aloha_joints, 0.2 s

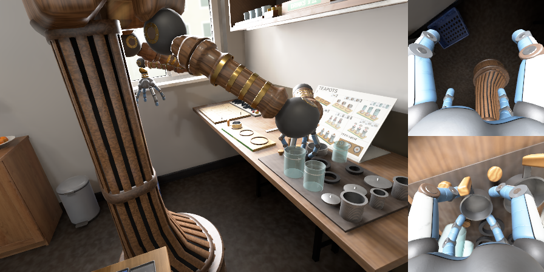R joints 65 57 -99 100 56 -89 113, 622 -330 41, 0 0 -100, 27 -96 0, 89, tips 0 -54 179, 53 0 179, 0 54 179, -54 0 179. L joints 8 68 92 121 -69 -100 56, 267 687 209, 0 0 -100, 100 7 0, 195, tips 0 110 179, 110 0 179, 0 -110 179, -110 0 179. Torso joints 392. Base. Camera -200 -908 570, 45 80 -39, 84 -52 -12
[0.138, 1.181, 1.609, 2.118, -1.209, -1.739, 0.984, 1.00, 0.000, 0.110, 0.179, 0.110, 0.000, 0.179, 0.000, -0.110, 0.179, -0.110, 0.000, 0.179, 1.132, 0.992, -1.722, 1.750, 0.974, -1.546, 1.965, 0.45, 0.000, -0.054, 0.179, 0.053, 0.000, 0.179, 0.000, 0.054, 0.179, -0.054, 0.000, 0.179, 0.392, 0.000, 0.000, 0.000]

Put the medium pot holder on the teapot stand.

[0.138, 1.181, 1.609, 2.118, -1.209, -1.739, 0.984, 1.00, 0.000, 0.110, 0.179, 0.110, 0.000, 0.179, 0.000, -0.110, 0.179, -0.110, 0.000, 0.179, 1.132, 0.990, -1.724, 1.748, 0.971, -1.543, 1.964, 0.34, 0.000, -0.042, 0.179, 0.044, 0.000, 0.179, 0.000, 0.042, 0.179, -0.042, 0.000, 0.179, 0.392, 0.000, 0.000, 0.000]
